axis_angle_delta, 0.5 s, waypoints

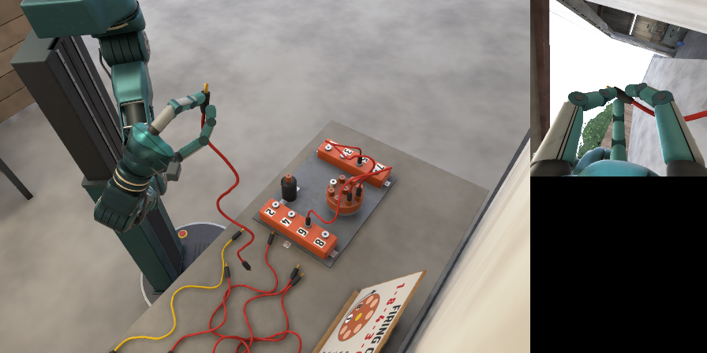R 323 -360 726, 69 67 25, 0 35 -94, 13, tips 0 -12 152, 17 10 153, -10 6 149. Base. Camera 468 -910 1180, -5 64 -77, 100 -1 -8

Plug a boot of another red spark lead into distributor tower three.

position: 0.0 0.0 0.0; gripper: 0.0; thumb: 0.0 0.1 0.0; index: -1.5 -0.8 -0.7; middle: 1.5 -0.9 -1.1
base: 0.0 0.0 0.0
